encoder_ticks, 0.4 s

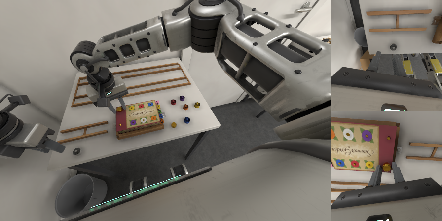R joints 96 -3 -105 79 -81 76 65, 416 83 848, 0 0 -100, -25 97 0, 30. L joints 88 78 -94 135 86 -86 40, 304 280 864, 0 0 -100, -29 -96 0, 34. Torso joints 344. Base. Head -17 55. Camera 109 -21 1206, 55 -17 -82, -29 -96 0
3139,2016,850,2942,1127,2914,2787,30,3054,2936,974,3583,3021,1067,2507,34,344,0,0,2048,1854,2673

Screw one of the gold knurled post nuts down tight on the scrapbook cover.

3118,2022,877,2942,1099,2936,2152,30,3054,2936,974,3583,3022,1067,2507,34,344,0,0,2048,1854,2673
